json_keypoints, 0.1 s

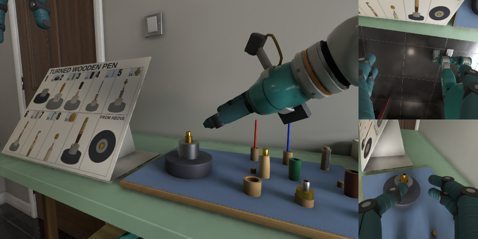R 504 84 906, 51 76 -41, 86 -44 27, 32, tips 0 -25 146, 12 24 146, -12 24 146. L 351 391 1057, 0 0 -100, 0 -100 0, 126, tips 0 75 145, 12 -74 147, -12 -74 147. Head 22 7. Camera 177 34 941, 92 37 -12, 37 -93 0
{"right": {"points": [442.9, -6.9, 954.6, 482.3, 95.1, 898.8, 526.6, 72.5, 912.6], "thumb": [0.0, -24.8, 145.7], "index": [11.5, 24.0, 146.5], "middle": [-11.5, 23.7, 146.4]}, "left": {"points": [351.5, 390.7, 1176.6, 351.3, 317.6, 1056.6, 351.3, 463.7, 1056.6], "thumb": [0.0, 75.1, 145.4], "index": [11.5, -74.0, 146.6], "middle": [-11.5, -74.0, 146.6]}, "head": [0.378, 0.119]}

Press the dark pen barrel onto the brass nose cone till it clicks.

{"right": {"points": [449.8, -29.4, 974.5, 481.6, 63.9, 901.3, 527.5, 45.2, 915.5], "thumb": [0.0, -24.6, 144.9], "index": [11.5, 23.6, 146.4], "middle": [-11.5, 23.8, 146.3]}, "left": {"points": [351.7, 390.4, 1177.4, 351.7, 317.3, 1057.4, 351.6, 463.4, 1057.3]}}
